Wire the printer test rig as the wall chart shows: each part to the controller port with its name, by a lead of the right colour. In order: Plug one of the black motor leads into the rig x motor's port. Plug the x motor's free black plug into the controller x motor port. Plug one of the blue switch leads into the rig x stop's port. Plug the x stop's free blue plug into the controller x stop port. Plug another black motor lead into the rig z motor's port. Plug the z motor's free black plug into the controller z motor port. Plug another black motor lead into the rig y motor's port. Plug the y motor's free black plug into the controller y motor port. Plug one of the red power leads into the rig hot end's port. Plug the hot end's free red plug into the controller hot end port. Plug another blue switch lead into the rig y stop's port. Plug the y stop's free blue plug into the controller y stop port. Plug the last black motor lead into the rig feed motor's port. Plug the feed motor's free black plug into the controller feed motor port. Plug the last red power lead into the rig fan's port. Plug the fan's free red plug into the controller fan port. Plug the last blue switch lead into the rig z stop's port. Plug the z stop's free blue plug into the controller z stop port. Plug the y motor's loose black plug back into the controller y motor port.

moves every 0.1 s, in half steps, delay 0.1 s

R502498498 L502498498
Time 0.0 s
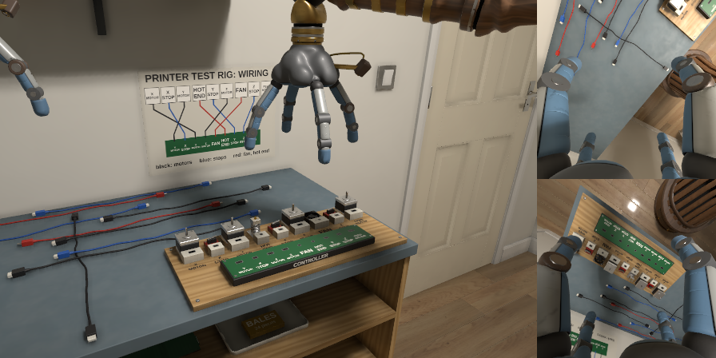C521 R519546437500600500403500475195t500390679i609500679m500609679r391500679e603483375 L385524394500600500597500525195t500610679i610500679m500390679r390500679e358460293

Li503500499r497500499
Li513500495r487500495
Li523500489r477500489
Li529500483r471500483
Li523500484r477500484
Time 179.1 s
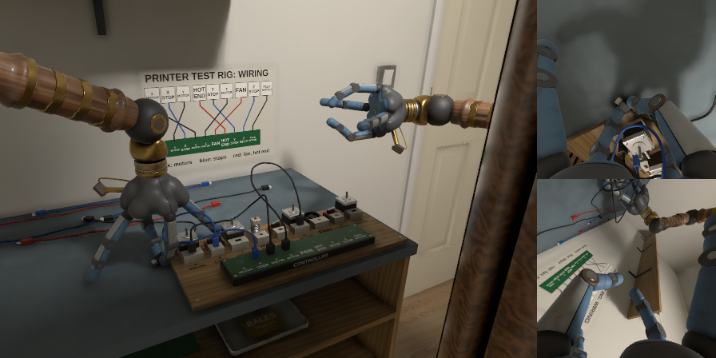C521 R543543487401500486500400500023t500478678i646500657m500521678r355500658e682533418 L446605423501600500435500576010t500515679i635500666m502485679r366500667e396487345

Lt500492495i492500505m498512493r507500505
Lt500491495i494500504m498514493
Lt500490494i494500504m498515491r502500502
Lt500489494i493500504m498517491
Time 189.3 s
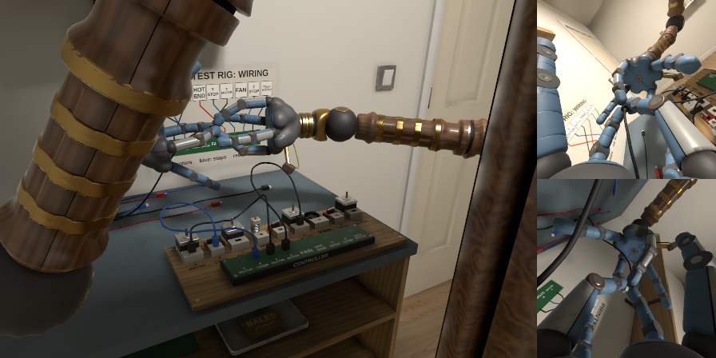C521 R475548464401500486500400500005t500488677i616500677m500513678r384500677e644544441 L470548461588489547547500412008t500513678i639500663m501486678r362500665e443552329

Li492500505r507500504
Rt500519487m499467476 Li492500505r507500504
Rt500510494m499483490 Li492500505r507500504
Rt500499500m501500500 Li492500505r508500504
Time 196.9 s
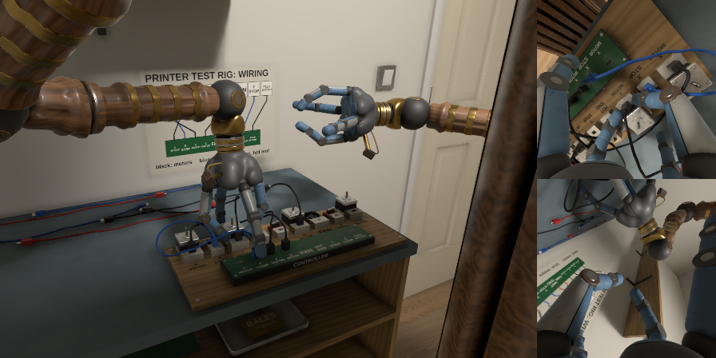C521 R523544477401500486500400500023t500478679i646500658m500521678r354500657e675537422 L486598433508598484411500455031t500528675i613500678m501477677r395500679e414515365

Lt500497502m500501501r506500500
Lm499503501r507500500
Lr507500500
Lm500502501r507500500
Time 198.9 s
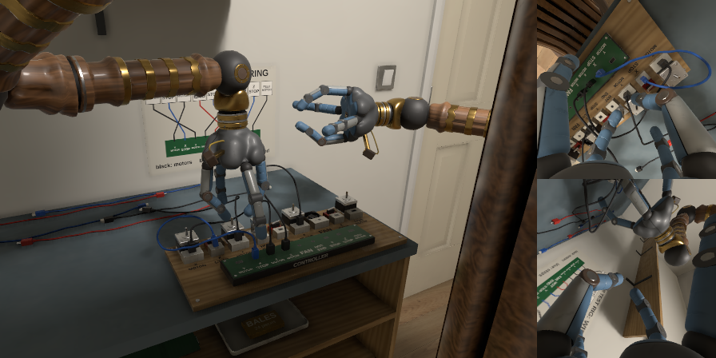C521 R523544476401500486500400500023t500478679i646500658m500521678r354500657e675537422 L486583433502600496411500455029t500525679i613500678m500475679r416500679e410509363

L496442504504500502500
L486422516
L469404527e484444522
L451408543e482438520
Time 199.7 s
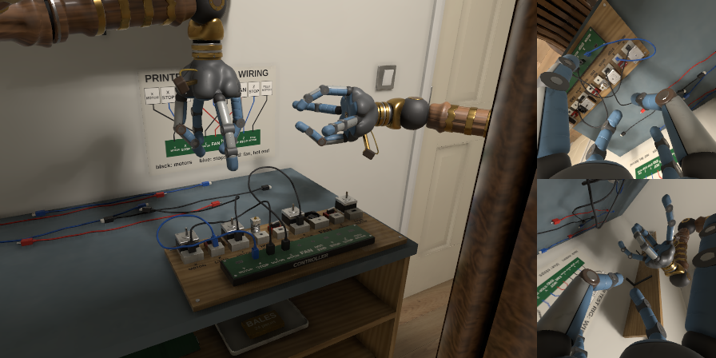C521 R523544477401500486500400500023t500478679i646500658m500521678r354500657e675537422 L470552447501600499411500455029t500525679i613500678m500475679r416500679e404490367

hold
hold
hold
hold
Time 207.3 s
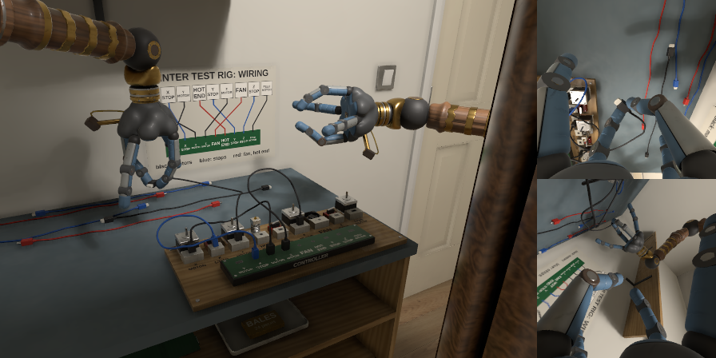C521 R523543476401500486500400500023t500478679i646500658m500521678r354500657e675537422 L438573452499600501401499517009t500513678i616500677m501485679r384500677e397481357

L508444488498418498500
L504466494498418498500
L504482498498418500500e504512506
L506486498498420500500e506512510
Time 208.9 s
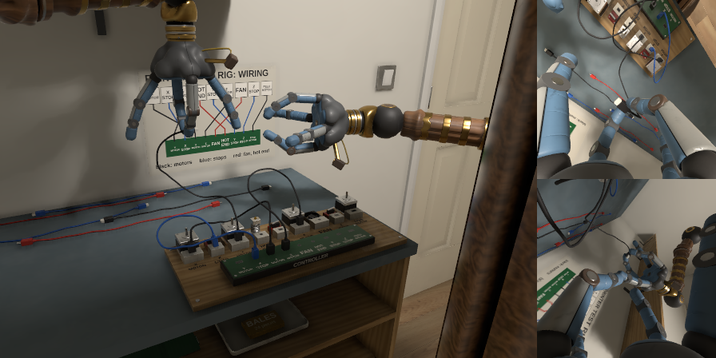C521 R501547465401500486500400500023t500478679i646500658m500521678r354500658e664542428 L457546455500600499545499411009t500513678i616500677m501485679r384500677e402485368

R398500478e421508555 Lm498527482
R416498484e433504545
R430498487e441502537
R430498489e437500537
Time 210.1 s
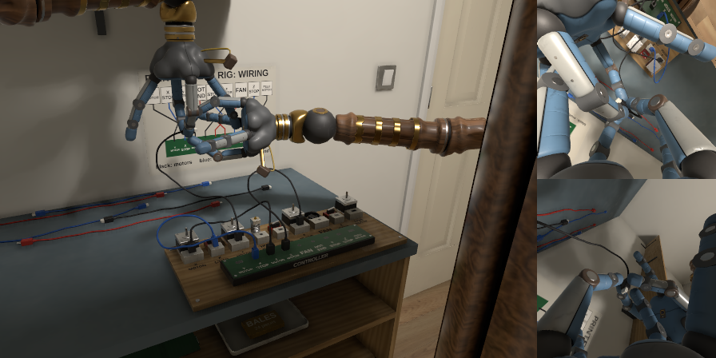C521 R461547457401500486500400500023t500478679i646500658m500521678r354500658e634544446 L457546455500600499545499411009t500513678i616500677m500485679r384500677e402485368

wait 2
Lm500527482
R504498498
R506498500 L504496498
hold
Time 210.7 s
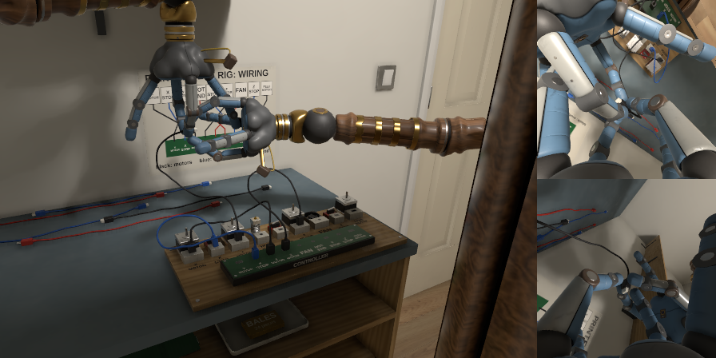C521 R461547457401500486500400500023t500478679i646500658m500521678r354500658e634544446 L457546455500600499545499411009t500513678i616500677m501485679r384500677e402485368

R502498498
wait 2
R504498498t500504500m500497501
R506498498t500505500m500496501
Rt500505500
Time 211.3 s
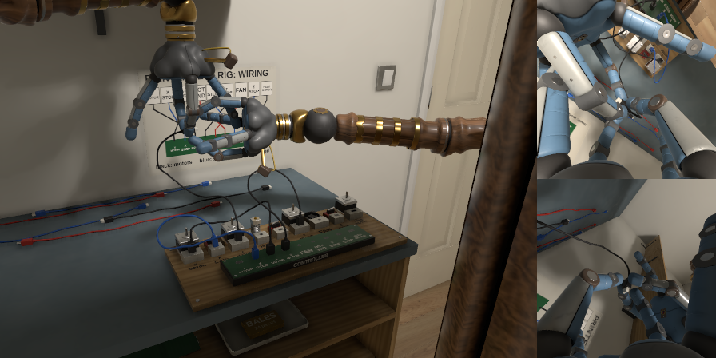C521 R462547457401500487500400500021t500480679i646500658m500521679r354500658e634544446 L457546455500600499545499411009t500513678i616500677m501485679r384500677e402485368

Rt500505500m500494500
Rt500505500m500494499
R502498498t500505500m500494499
Rt500501500m500498499
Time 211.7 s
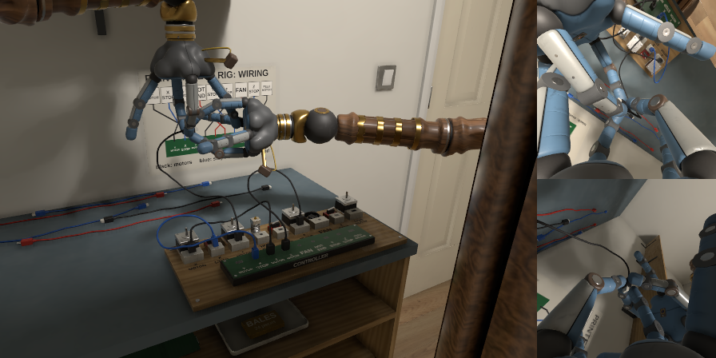C521 R462547457401500486500400500010t500486679i646500658m500516679r354500658e634544446 L457546455500600499545499411009t500513678i616500677m501485679r384500677e402485368

Rt500509494i498500501m500486491r503500503
Rt500518488i495500504m500473482r507500506
Rt500524483i492500506m500465474r507500506
Ri492500506r508500506
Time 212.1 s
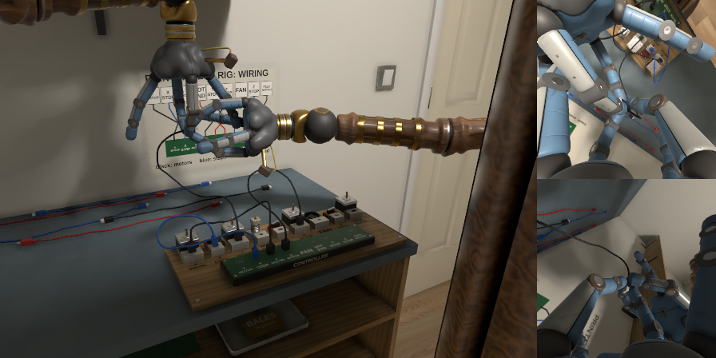C521 R462547457401500486500400500006t500488678i642500660m501513678r358500661e634544446 L457546455500600499545499411009t500513678i616500677m501485679r384500677e402485368

Ri492500506r508500506
Ri492500506m499467476r508500506 L500498498502500498500t500487492m498521487
Ri492500505r508500505 L500498498506500492500t500496498m499507497
Ri492500505r508500505 L498500496510500482500t500501500m500499500
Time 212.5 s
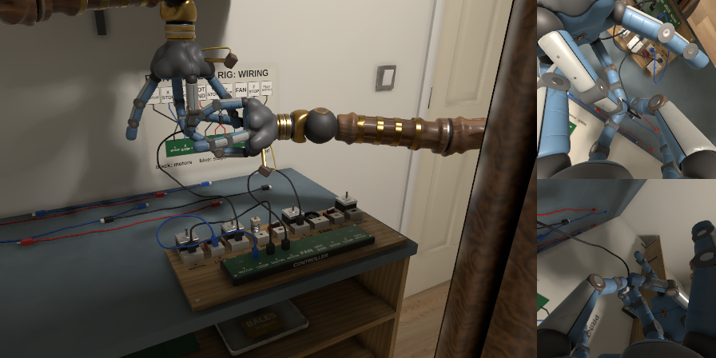C521 R462547457401500486500400500005t500488678i634500667m501513678r366500667e634544446 L457546455501600500545500411009t500513678i616500677m501485679r384500677e402485367

Ri492500505r508500505 L494500494517500464500t500501500m500499500
Ri492500505r508500505 L492502492523500448500t500502499m500498499
Ri491500505 L490504492529500441500t500502499m500498499e512604386
L490504494533500437500t500505500i506500497m500496499r495500497e532612391
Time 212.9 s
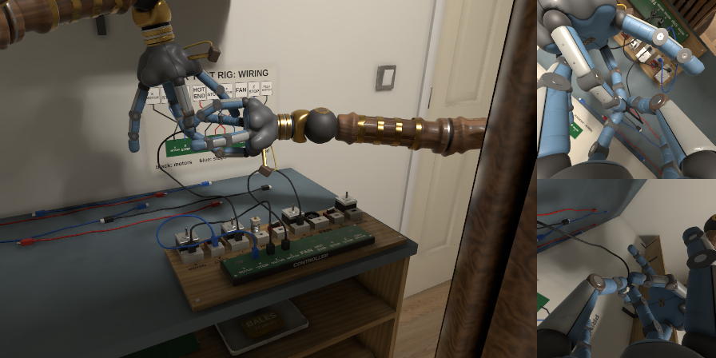C521 R462547457401500486499400500005t500488678i624500673m500513678r376500673e635544446 L457546455526596511545499411013t500515678i616500677m502482679r384500677e401497352

L492504496533500435500t500505501i517500491m499496500r484500491e552620407
Ri496500501 L494506496533500437500i523500486m499498500r480500488e567620429
L496508496531500439500i519500487r480500488
L498508498529500445500t500501500i512500491m499500500r485500490
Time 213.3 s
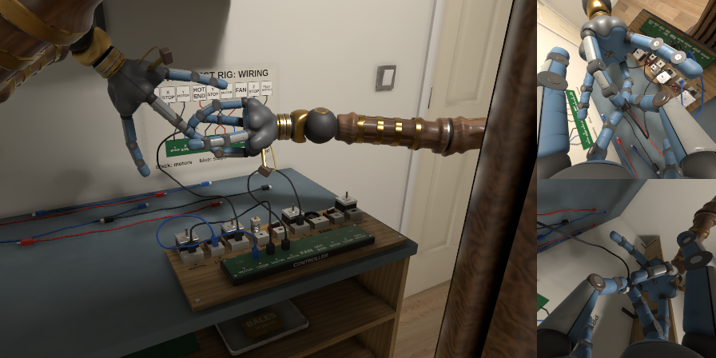C521 R462547457401501486499400500005t500488678i617500676m500513678r379500675e634544446 L456546455566568532544500410022t500520679i631500669m501478679r371500670e411522331

L502508498521500458500i508500493r491500493
L502504498513500472500i505500495r495500496
Li503500497
L504500500502500498500i502500498
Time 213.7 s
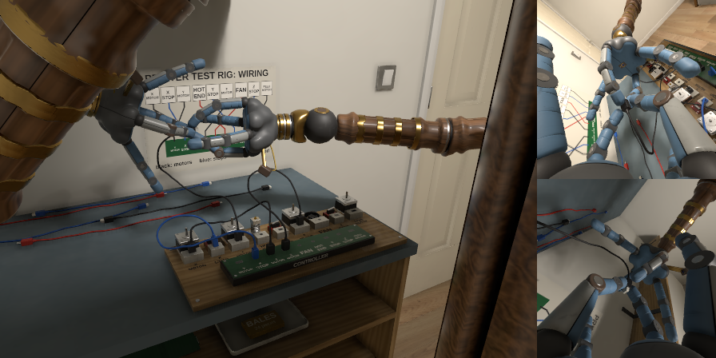C521 R462547457401501486499400500005t500488678i615500677m500513678r379500675e634544446 L456547455584536541544500410023t500521679i644500659m500478679r355500658e425539327

hold
L502498498500500500500r498500498
L502498498t500498500i501500500m500502500r498500498e492492504
Lt500495500m500505500
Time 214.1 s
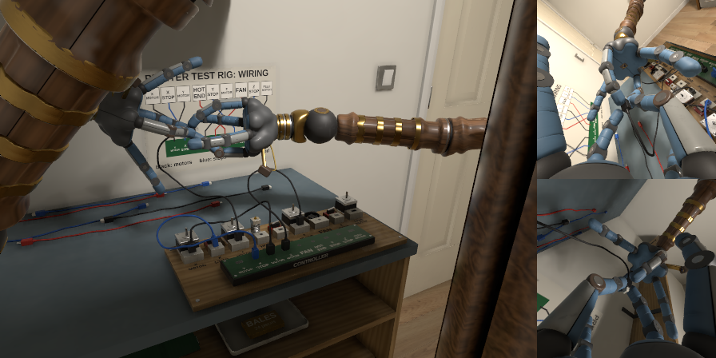C521 R462547457401500486499400500005t500488678i615500677m500513678r379500675e634544446 L456547455584535541544500410023t500521679i645500658m500479679r356500659e424538326

hold
Lt500495500m500505500r498500498
Lt500495500m500505500
Lt500495500m500505500
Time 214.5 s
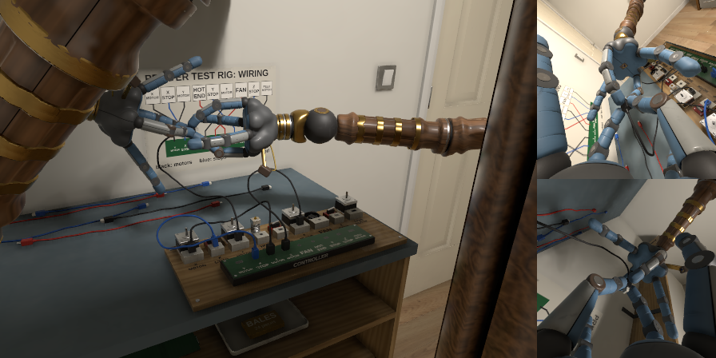C521 R462547457401500486499400500005t500488678i615500677m500513678r379500675e634544446 L456547455584536541544500410013t500516679i646500657m500483679r356500660e424538326

Lt500489493i498500502m500518489r499500499
Lt500478484i495500505m500534474r502500502
Lt500469474i492500507m500545459r506500505
Lt500469476i492500507m500543462r508500506
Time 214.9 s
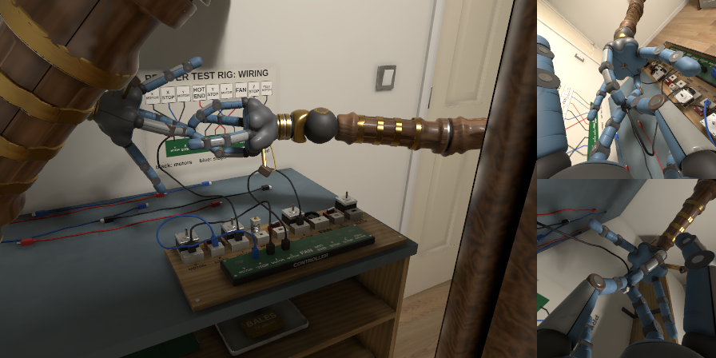C521 R462547457401500486499400500005t500488678i615500677m500513678r379500675e634544446 L456547455584536541544500410008t500514678i643500660m500486678r359500662e424538326

Lt500469477i492500506m500543463r508500506
Li491500506r506500504
Li493500505r502500501
Rt500517489m500474483 Li492500505
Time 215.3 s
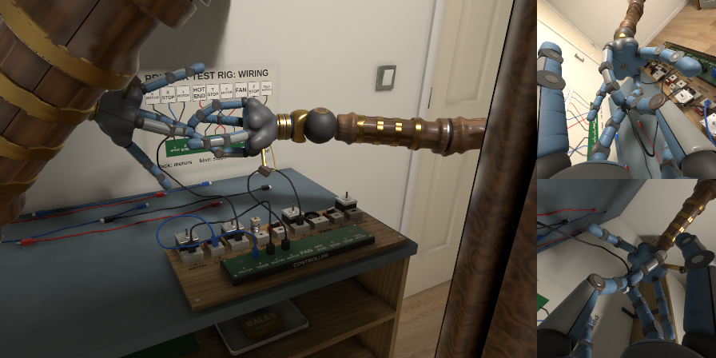C521 R462547457401500486500400500005t500488678i615500677m500513678r379500675e634544446 L456547455584536541544500410007t500513678i634500668m500486678r370500671e424538326

Rt500506497m500491495 Li492500505r498500498
Rt500499500m500501500
Rt500499500m500501500 Li495500503
Rt500498499m500501499
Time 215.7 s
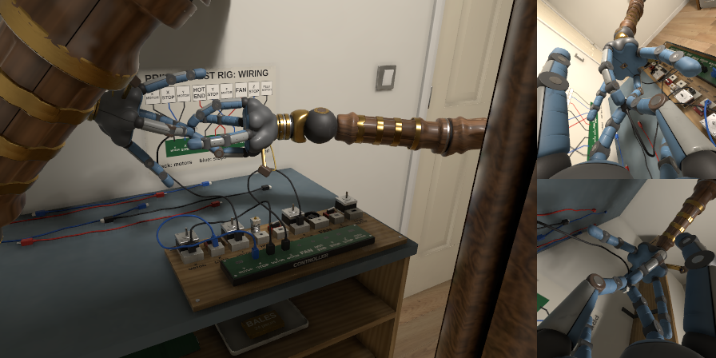C521 R462547457401500486500400500009t500486678i615500677m500515679r379500675e634544446 L456547455584536541544500410007t500513678i624500673m500486678r377500674e424538326

Rt500498499m500501499
Rt500494500i507500497m500505500r494500497
Rt500494501i519500490m500506500r486500491
Rt500495501i518500490r483500488
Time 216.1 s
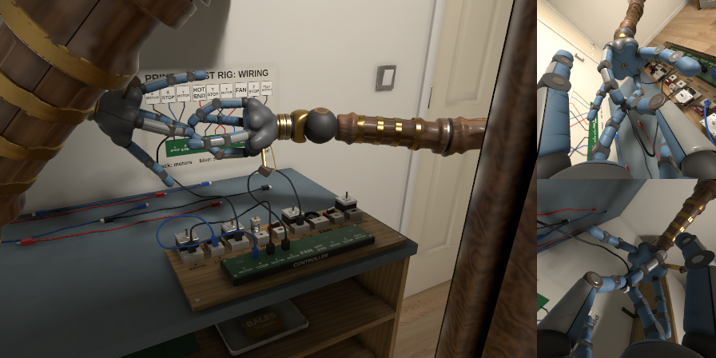C521 R462547457401500486500400500013t500484678i616500676m500517678r378500675e634544446 L456547455584536541544500410007t500513678i622500675m500486678r377500675e424538326

Ri516500490r486500489
R504498498i513500490r488500490
R512498500i511500492r492500493
R522498500i508500494r494500496
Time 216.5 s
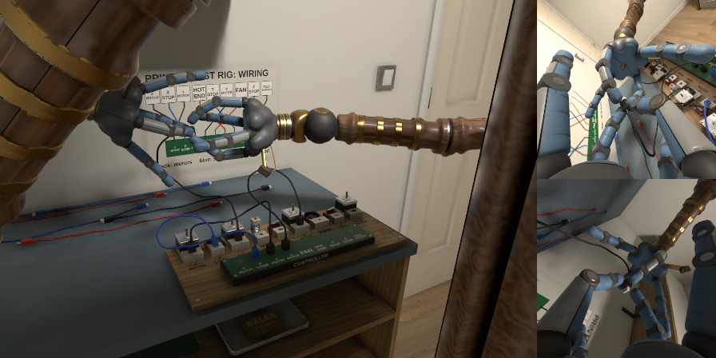C521 R462547457401500486499400500023t500479679i637500664m500522678r360500662e634544446 L456547455584536541544500410007t500513678i622500675m500486678r377500675e424538326

R544498503i504500497e532500485
R568496509i501500499e553500473 L504498496500502502500
R594496514e571502459 L512502486502510510500
R610496514e579500449 L522504474504518522500
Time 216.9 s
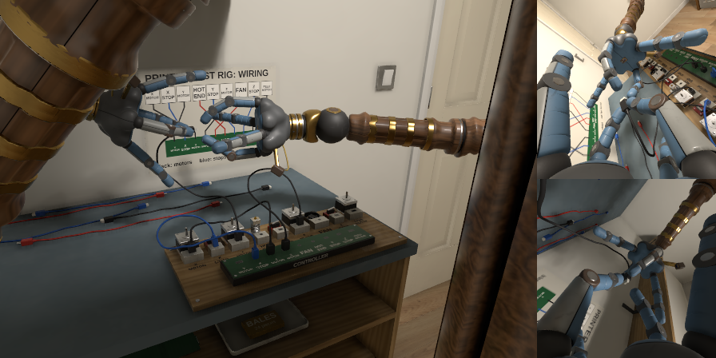C521 R474547459401501487499400500023t500479679i645500658m500522678r354500658e647544440 L456547454584537540542501409007t500513678i622500675m500486678r377500675e423537326

R616494522i502500498e579496445 L537510455505532538500
R617492530e573490447 L547514439507546552500
R613488540e567486457 L553518431507554558500
R605484544i503500497e555484467 L555520427507556562500
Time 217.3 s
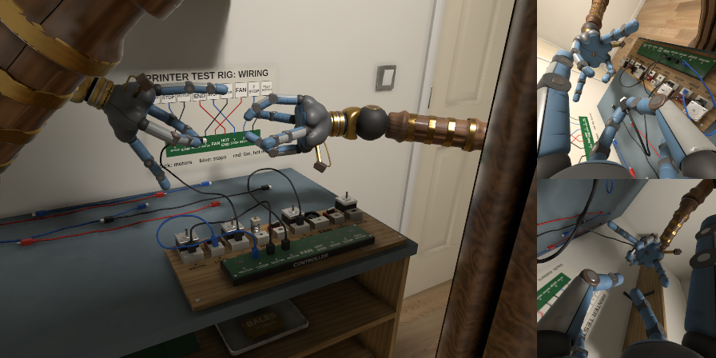C521 R499546465401501487499400500023t500479679i644500660m500522678r354500658e665541428 L464551443577561520514515402007t500513678i622500675m500486678r377500675e415528327

R583484540e538486477 L555520425507556562500
R558488527e522490486 L557518425507556562500
R530494513e508496496 L557520423507556562500
L557522423507556562500
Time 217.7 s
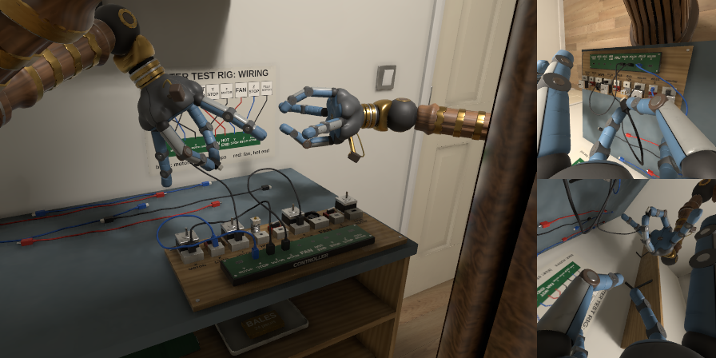C521 R515544472401501487499400500023t500479679i643500660m500522678r354500658e672538424 L476557426543590499464516408007t500513678i622500675m500486678r377500675e406515334

L559522423507556562500
L559524423507556560500
R502498500 L555530425509552556500
L549538433511546550500e532476625
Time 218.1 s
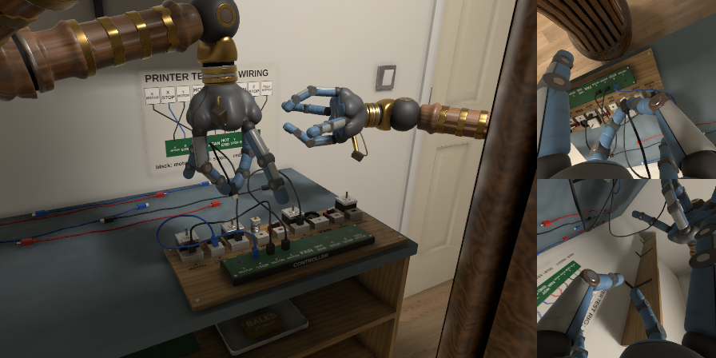C521 R515543472401500486500400500023t500479679i643500660m500522678r354500658e672538424 L485562411501600496430498429007t500513678i622500675m500486678r377500675e404506350

L535558451515532532500e524464598
L519580470522520514500e509476546
L502588488528514503500e494500490
L492580502534510495500
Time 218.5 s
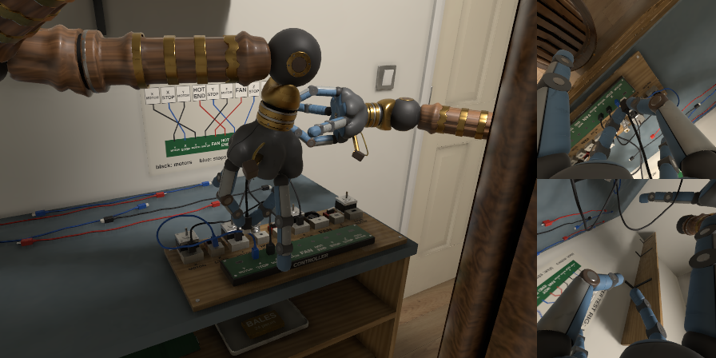C521 R516544473401500486500400500023t500479679i643500660m500522678r354500658e672538424 L492578401474595515416486448007t500513678i622500675m500486678r377500675e409501369

L484556518538510487500e466500417
L477532532536512483500e456480405
L479512534522510486500
L483504528
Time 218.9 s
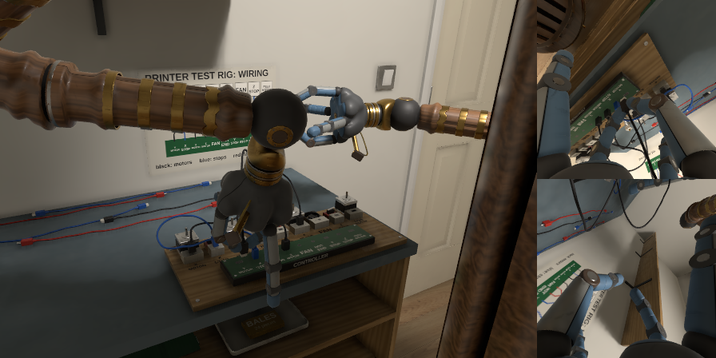C521 R515543473401500486500400500023t500479679i643500660m500522678r354500658e672538424 L490588406483590539412503453007t500513678i622500675m500486678r377500675e404500357

L492502518
L496500506
hold
L500498496
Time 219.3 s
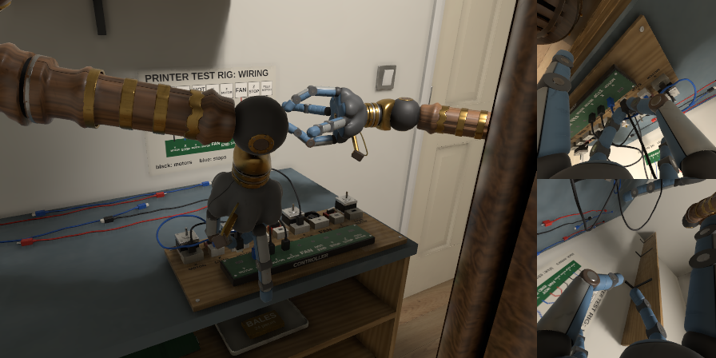C521 R516544473401500486500400500023t500479679i643500660m500522678r354500658e672538424 L488589411486589542411507455007t500513678i622500675m500486678r377500675e401497354

hold
hold
hold
hold
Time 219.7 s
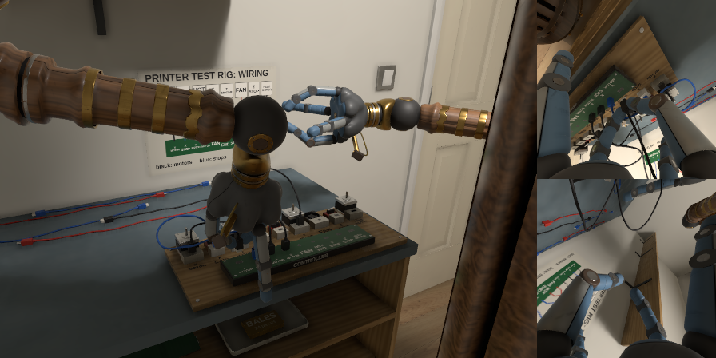C521 R516543473401500486500400500023t500479679i643500660m500522678r354500658e672538424 L487589410486589543411507455007t500513678i622500675m500486678r377500675e401497354

hold
R498500496 L500500498
hold
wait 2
L500512498
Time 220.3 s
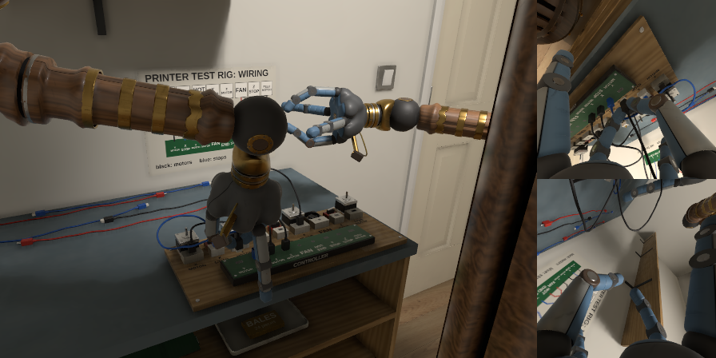C521 R515544473401500486500400500023t500479679i643500660m500522678r354500658e672539424 L487589410486589543411507455007t500513678i622500675m500486678r377500675e401497354

L498522498
L500522498
L500518498
L500514496
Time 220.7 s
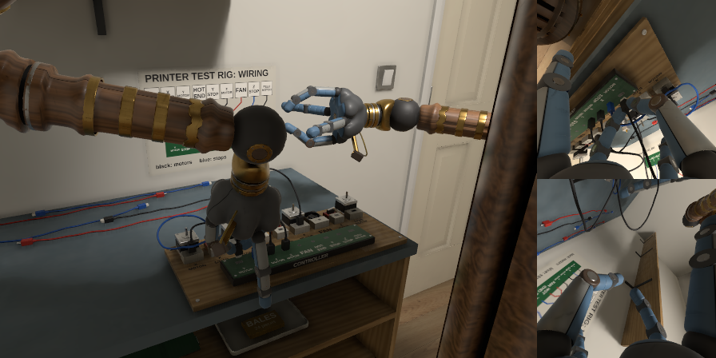C521 R515544473401500486500400500023t500479679i643500660m500522678r354500658e672538424 L487593410486589543411507455007t500513678i622500675m500486678r377500675e402499353

L500512498
L500510498
L500510498
L500508500
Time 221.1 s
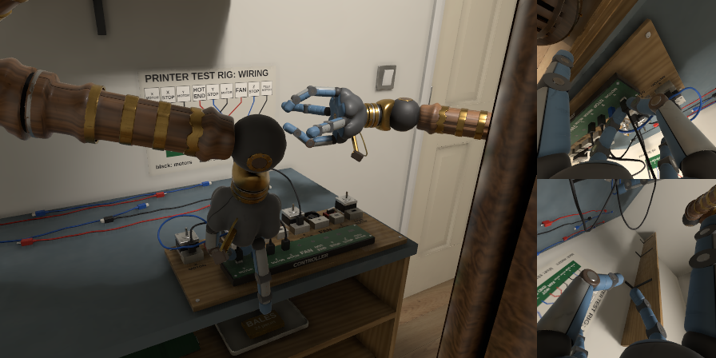C521 R515544473401500486500400500023t500479679i643500660m500522678r354500658e672538424 L487596410486589543411508455007t500513678i622500675m499486678r377500675e402500353

hold
hold
L500508500
L500512500
